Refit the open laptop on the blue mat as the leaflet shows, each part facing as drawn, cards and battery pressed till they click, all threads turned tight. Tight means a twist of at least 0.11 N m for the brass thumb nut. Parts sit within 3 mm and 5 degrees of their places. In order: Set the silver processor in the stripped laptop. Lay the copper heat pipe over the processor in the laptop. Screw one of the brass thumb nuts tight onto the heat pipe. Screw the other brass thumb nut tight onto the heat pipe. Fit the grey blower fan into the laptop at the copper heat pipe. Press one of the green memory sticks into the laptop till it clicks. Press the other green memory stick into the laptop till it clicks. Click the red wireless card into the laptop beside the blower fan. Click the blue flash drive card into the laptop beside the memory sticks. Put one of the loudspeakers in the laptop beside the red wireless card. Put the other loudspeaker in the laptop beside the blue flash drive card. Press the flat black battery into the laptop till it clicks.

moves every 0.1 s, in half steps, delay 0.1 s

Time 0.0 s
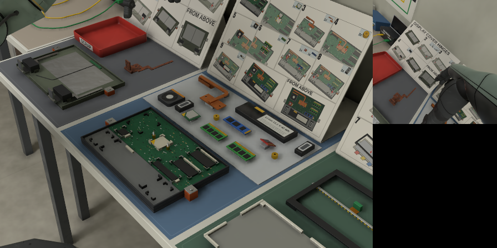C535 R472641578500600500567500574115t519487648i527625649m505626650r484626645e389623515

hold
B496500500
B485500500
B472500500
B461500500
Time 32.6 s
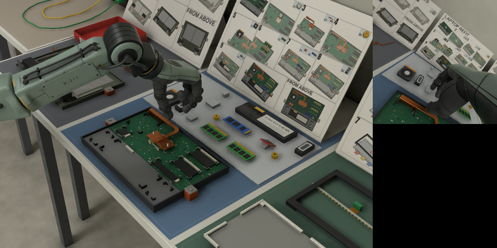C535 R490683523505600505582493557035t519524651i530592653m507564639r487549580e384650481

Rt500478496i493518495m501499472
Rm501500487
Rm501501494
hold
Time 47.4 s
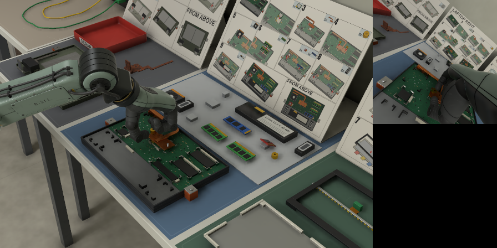C535 R476692503500600500579500561008t522538629i523578632m508552589r486548579e370652477

R544500539i500495499
R529500530
R497500506i500499500
R479500502
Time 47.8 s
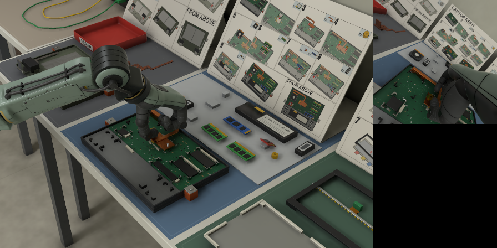C535 R481692508499600500579501561008t520536629i524574631m508552589r486548579e377651478

R478500510t503503500
R483500517
R490500521t504503499
R497500514t503504499
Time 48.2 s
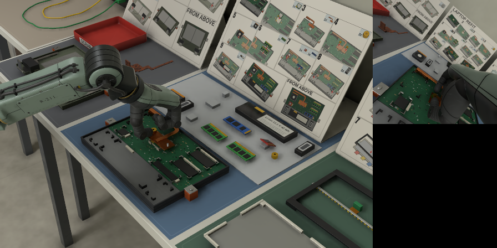C535 R477692509500600500579500561008t521536630i524574631m508552589r486548579e373652478

R501500506t502505498
hold
hold
Rt499504499
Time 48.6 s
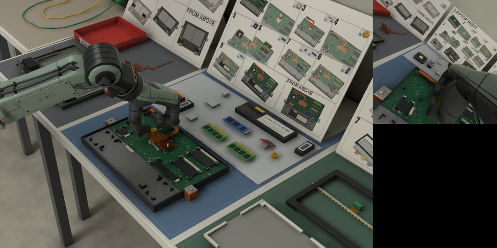C535 R477692511500600500579500561006t524538629i524574631m508552589r486548579e373652478

hold
R506500509
R508500512t498504498
R482498488
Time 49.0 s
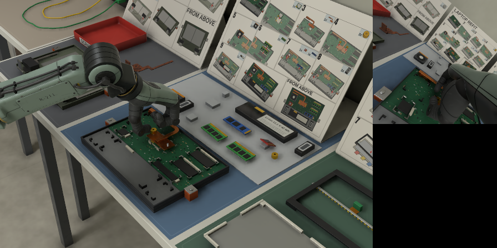C535 R477692512500600500579500561006t524538629i524574631m508552589r486548579e373652478

R456498465
R471500472t499501500
R501500492t500498501
R521500498t500497501
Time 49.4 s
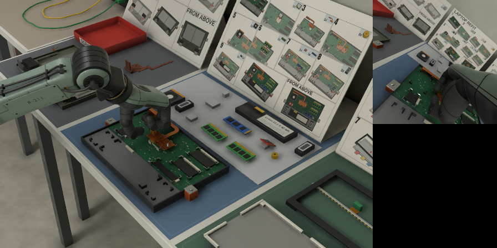C535 R472691508500600500579500561003t522542627i524575631m508552589r486548579e367652477

R524500490
R520498479
R512500470i499501500
R499502471500502500500i500499499
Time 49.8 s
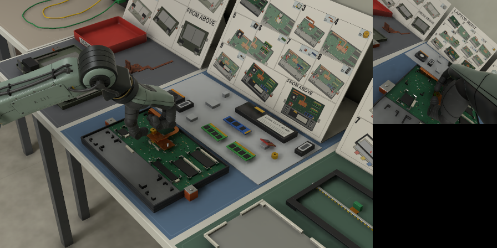C535 R475691507500600500579500562006t522539628i524576631m508552589r486548579e371652477

R495500481
R518500514i500496498
R544500537i500495498
R530500526i500497499
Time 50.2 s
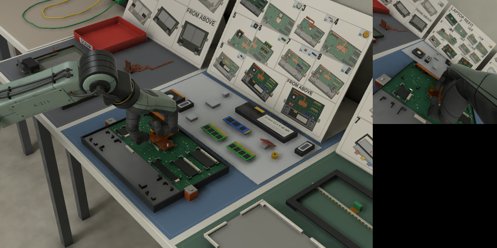C535 R477692505500600500579500561006t522539628i523576631m508552589r486548579e372652477

R497500506i500500501
R479500504t502503499
R476498510
R483498517t504502500
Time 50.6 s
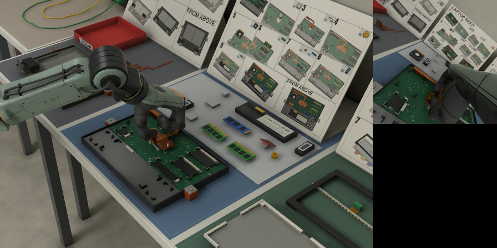C535 R479692508500600500579500561006t520538629i524574631m508552589r486548579e374652478

R492500521t504503499
R504502523
R506500520
R479500490t501505499
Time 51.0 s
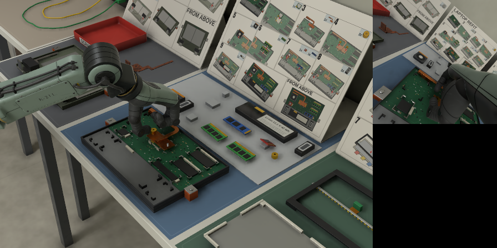C535 R477692512500600500579500561008t524536629i524574631m508552589r486548579e373652478

R454500465t500504499
R470500474t499501500
R503498494t498498500
R521500498
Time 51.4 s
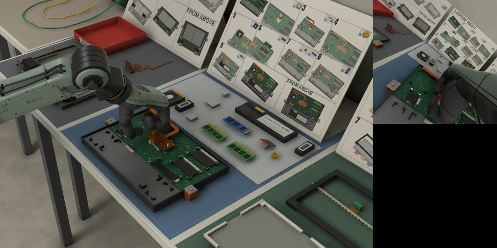C535 R471692508500600500579500561003t524541628i524575631m508552589r486548579e367652477

R524502490i500500499
R520500479
R514498468i499502501
R500500469i499499500
